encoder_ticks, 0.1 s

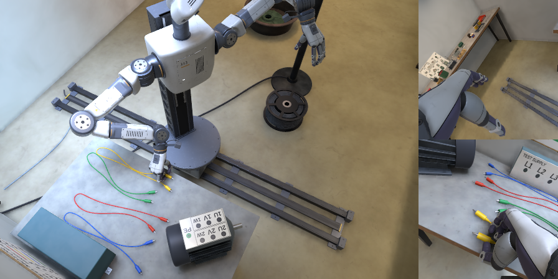R joints 85 75 -119 137 -156 83 -36, 420 -340 5, 27 15 -95, 49 -87 0, 11, tips 17 28 107, 17 65 108, 6 43 74, -10 40 66, -22 39 60. L joints 13 109 20 111 105 -79 27, 430 401 387, 0 0 -100, -100 0 0, 96, tips 15 12 123, 21 -106 124, 4 -106 125, -13 -107 122, -28 -104 102. Torso joints 631. Base. Camera 1029 -493 1289, -44 29 -85, 55 83 -1
3013,2903,694,3601,274,2993,1635,11,17,28,107,17,65,108,6,43,74,-10,40,66,-22,39,60,2198,3293,2278,3316,3241,1146,2359,96,15,12,123,21,-106,124,4,-106,125,-13,-107,122,-28,-104,102,631,0,0,2048

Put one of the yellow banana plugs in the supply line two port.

2998,2889,688,3587,259,2988,1652,11,17,28,107,18,65,108,6,43,75,-10,40,66,-21,39,60,2198,3292,2278,3315,3242,1146,2359,96,15,12,123,21,-106,124,4,-106,125,-13,-107,122,-28,-104,102,631,0,0,2048
